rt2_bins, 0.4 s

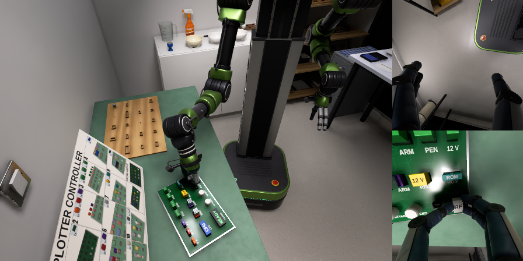R 586 -347 881, -9 -4 -100, -78 -62 10, 11, tips 0 -14 143, 12 14 146, -12 14 146. L 163 222 832, 37 0 -93, -93 0 -37, 126, tips 0 75 145, 12 -74 147, -12 -74 147. Base. Camera 1067 -228 1594, -71 -13 -69, -14 99 -4

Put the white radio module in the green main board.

0 127 128 129 128 128 128 230 128 102 143 128 151 139 128 151 140 129 128 128 128 128 128 0 128 128 128 128 128 128 128 128 128 128 128 128
